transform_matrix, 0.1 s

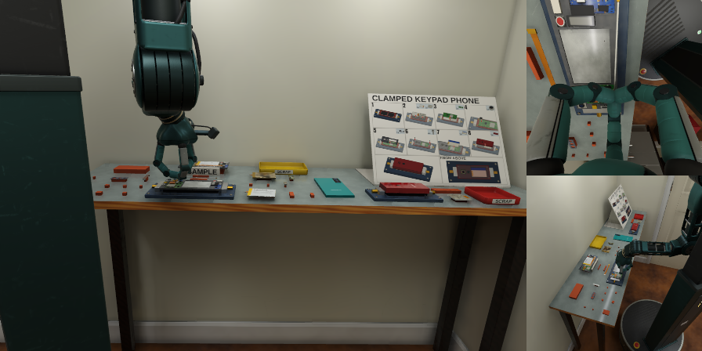R 213 220 48, 0 0 -100, -94 -34 0, 0, tips 0 -7 136, 6 4 136, -6 3 136. Base. Camera -163 -530 296, 64 72 -28, 75 -66 3
matrix: 0.336 -0.942 0.003 0.213 -0.942 -0.336 -0.003 0.220 0.004 -0.002 -1.000 0.048; gripper: 0.000; thumb: 0.000 -0.007 0.136; index: 0.006 0.004 0.136; middle: -0.006 0.003 0.136
base: 0.000 0.000 0.000

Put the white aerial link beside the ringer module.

matrix: 0.349 -0.937 -0.008 0.212 -0.937 -0.349 0.000 0.222 -0.002 0.008 -1.000 0.044; thumb: 0.000 0.002 0.129; index: -0.006 -0.004 0.125; middle: 0.007 -0.004 0.125
